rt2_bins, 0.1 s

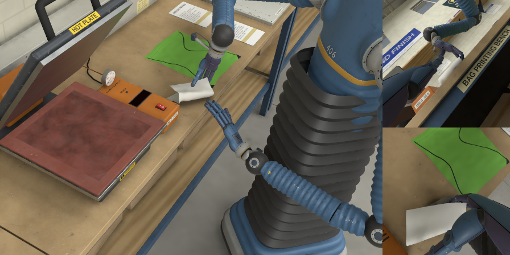R 490 -234 921, 55 43 -72, -38 -63 -67, 116, tips 15 -27 139, 23 111 142, 6 111 142, -10 112 137. L 453 -88 803, 52 -71 -47, -13 48 -87, 31, tips 62 -120 84, 27 -161 111, 4 -172 117, -18 -163 112. Camera 1073 1242 2157, -27 -68 -68, -95 28 11

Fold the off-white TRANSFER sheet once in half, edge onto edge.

0 128 128 128 128 128 128 0 128 128 128 128 128 128 128 128 128 127 127 129 128 128 128 128 128 128 187 128 128 128 128 128 128 128 128 128 128 128 128
